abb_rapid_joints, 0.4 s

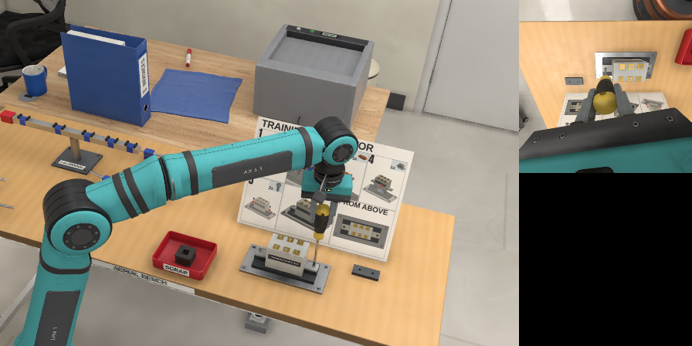R joints 45 11 76 0 93 -64, 558 -502 211, 0 0 -100, -32 95 0, 31. Camera -531 -771 1230, 72 29 -63, 41 -91 6
MoveAbsJ [45.3,11.0,76.1,0.1,92.6,-64.2], vmax, fine, tool0;
g_MoveTo 30.9;

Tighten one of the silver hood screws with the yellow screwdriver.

MoveAbsJ [45.1,10.7,76.5,-0.2,92.3,-1.4], vmax, fine, tool0;
g_MoveTo 21.6;
